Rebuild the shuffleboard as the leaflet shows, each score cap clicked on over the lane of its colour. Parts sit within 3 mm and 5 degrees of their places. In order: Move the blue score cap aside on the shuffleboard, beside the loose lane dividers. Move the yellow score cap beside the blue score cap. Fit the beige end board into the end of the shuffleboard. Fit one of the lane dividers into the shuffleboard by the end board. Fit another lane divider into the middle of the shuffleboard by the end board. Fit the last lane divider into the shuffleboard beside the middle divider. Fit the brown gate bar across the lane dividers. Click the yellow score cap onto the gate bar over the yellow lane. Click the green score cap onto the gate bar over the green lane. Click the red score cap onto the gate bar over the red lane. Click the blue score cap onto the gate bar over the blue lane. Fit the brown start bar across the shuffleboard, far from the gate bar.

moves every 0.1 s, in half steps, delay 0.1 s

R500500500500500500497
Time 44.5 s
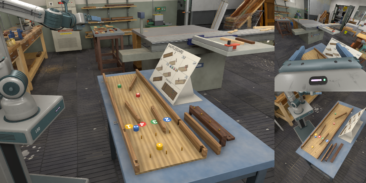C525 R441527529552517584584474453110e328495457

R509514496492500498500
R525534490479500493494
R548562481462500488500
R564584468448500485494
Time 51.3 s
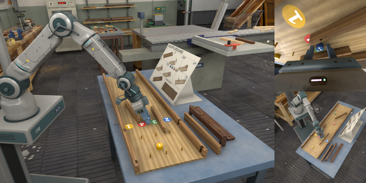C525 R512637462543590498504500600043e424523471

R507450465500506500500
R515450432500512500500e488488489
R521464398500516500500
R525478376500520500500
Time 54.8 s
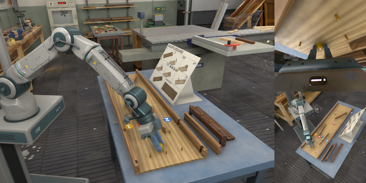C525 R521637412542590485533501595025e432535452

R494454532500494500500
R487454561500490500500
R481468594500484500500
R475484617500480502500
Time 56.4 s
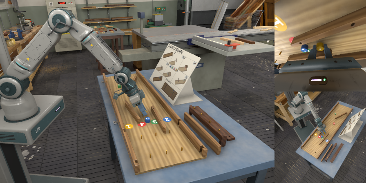C525 R508636477544590501495501600025e421520477

hold
hold
R500500500500500500519
hold
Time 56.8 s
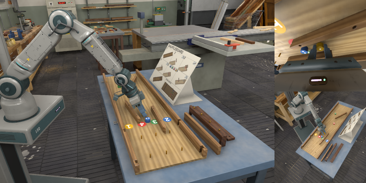C525 R508637477544590501495501600025e422521477

hold
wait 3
R500484500
R500466500
R500446500502498500500
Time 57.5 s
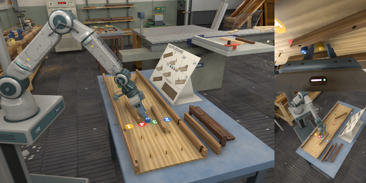C525 R508637477544590501495501600044e421520477

R500436500e469472507
R502442499e471476509
R501458502
R500478500
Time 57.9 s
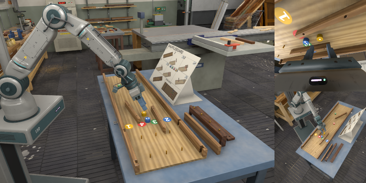C525 R508625477544590503494500600044e415515478

hold
hold
hold
B504500501
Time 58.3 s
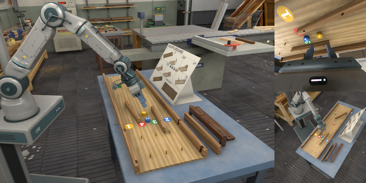C525 R508622477544590503494500600044e414514479

B515500502
B532500505
B547500508
B556501510
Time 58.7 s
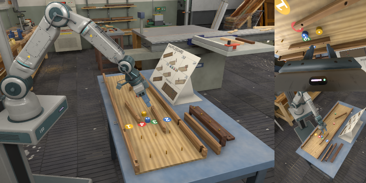C525 R515622477544590503494500600044e420514478

B558501510
R500500500 B553501508
B543500505
B529500503
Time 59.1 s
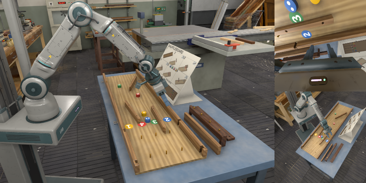C525 R538623479544590504491500600044e442514478

hold
hold
hold
hold
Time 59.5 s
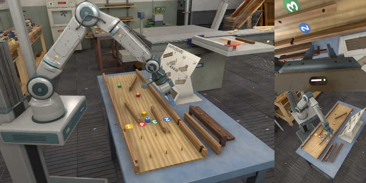C525 R543622479544590504491500600044e449514478

hold
hold
R500500498500502500500
R507500489500510500500
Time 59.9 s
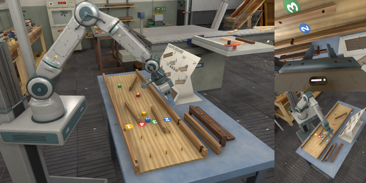C525 R543622479544590504491500600044e449514478

R514500479500520500496
R524500463500536500500
R531500448500550500494
R541500434500564500500
